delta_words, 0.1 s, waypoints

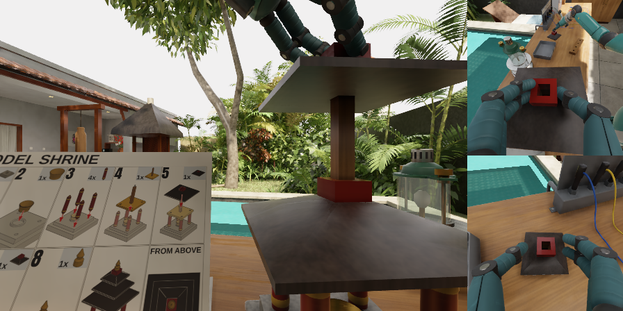R 877 164 245, 46 66 60, 84 -12 -52, 54, tips 0 -36 146, 12 35 147, -12 35 146. L 117 -116 235, 77 62 15, 8 13 -99, 32, tips 0 25 145, 12 -23 146, -12 -26 146. Base. Head -18 0. Camera 1109, 0 0 100, 100 0 0

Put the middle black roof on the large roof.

R left 1 up 1t500500500i500500500m500500500 L down 24 tipaway 0 close 15t500485495i500511497m500517495 B500500499 E500502
